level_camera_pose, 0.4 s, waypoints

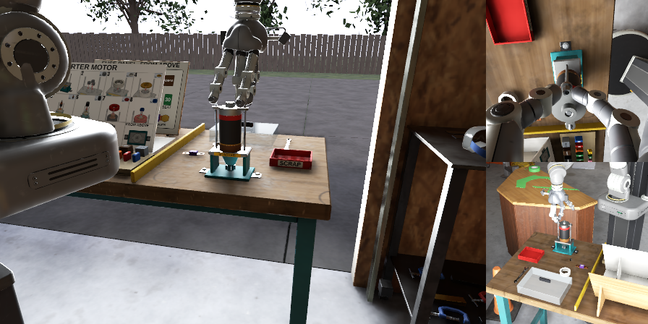R 8 120 813, 0 100 0, -34 0 -94, 12, tips 0 -19 176, 30 120 161, 0 16 178, -30 124 157. Base. Camera 329, 0 34 94, 100 -1 0
R502530453500600500466500406012t500500500i500500500m500500500r500500500 B500500500

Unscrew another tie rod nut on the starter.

R502531453500600500444500417000t500508497m500488496r500495504
